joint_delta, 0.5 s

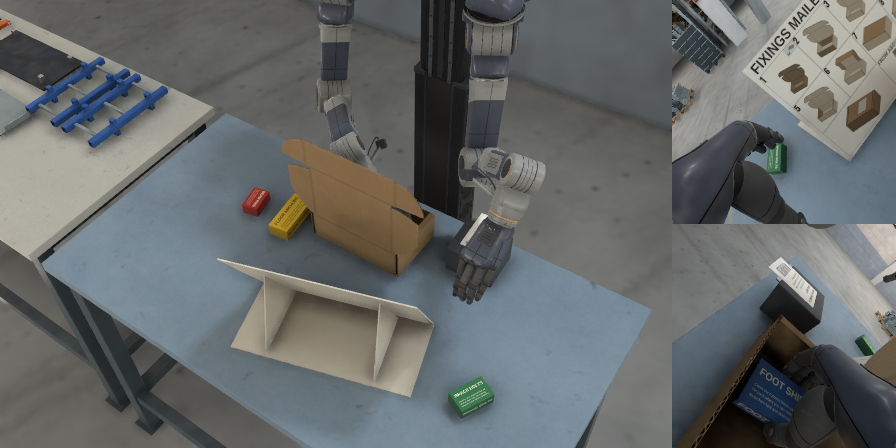R joints -20 16 -24 85 32 -72 -51, 347 121 892, 5 0 -100, -3 100 0, 50, tips 15 14 124, 21 79 126, 4 79 126, -12 79 121, -28 76 109. L joints 29 30 13 97 19 -99 -38, 475 415 1045, 0 0 -100, -100 7 0, 96, tips 15 12 123, 21 -106 124, 4 -106 125, -13 -107 122, -28 -104 102. Torso joints 708. Base. Camera 1376 838 2284, -51 -44 -74, -60 80 -7

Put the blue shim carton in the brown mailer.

R502488501472504534475485t500533491i500482496m500488497r500495499l500499500 L500500500499500500500500t500500500 B500500500
